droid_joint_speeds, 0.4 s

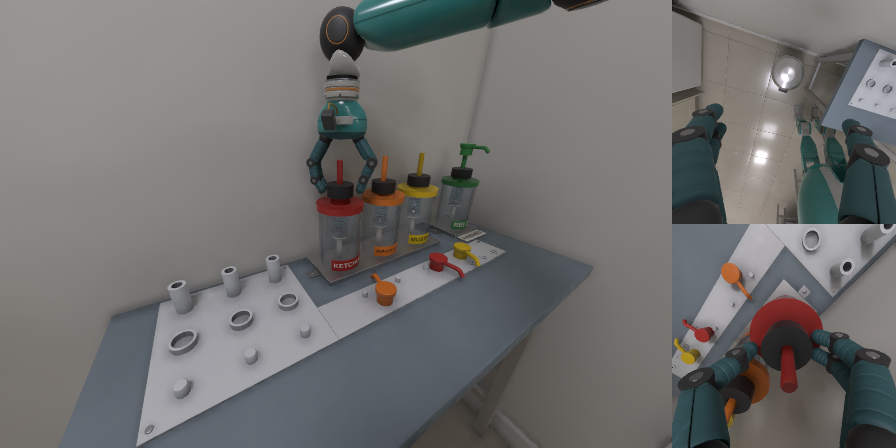R joints 87 82 -79 95 99 -80 0, 477 -380 185, -1 0 -100, 86 51 -1, 58, tips 0 -38 145, 12 38 146, -12 38 146. L joints 116 74 -86 88 -68 97 -51, 490 289 370, 0 0 -100, 0 -100 0, 126, tips 0 75 145, 12 -74 147, -12 -74 147. Torso joints 473. Base. Head -45 24. Camera 174 -65 296, 65 -64 -41, -70 -71 0

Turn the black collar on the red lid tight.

[-0.05, -0.01, 0.07, -0.02, -0.02, -0.01, -2.08, 0.53, 0.000, -0.002, 0.002, 0.000, 0.000, 0.000, 0.000, 0.000, 0.000, 0.00, 0.00, 0.00, 0.00, 0.00, 0.00, 0.00, 0.00, 0.000, 0.000, 0.000, 0.000, 0.000, 0.000, 0.000, 0.000, 0.000, 0.000, 0.000, 0.000, 0.000, 0.00, 0.00]
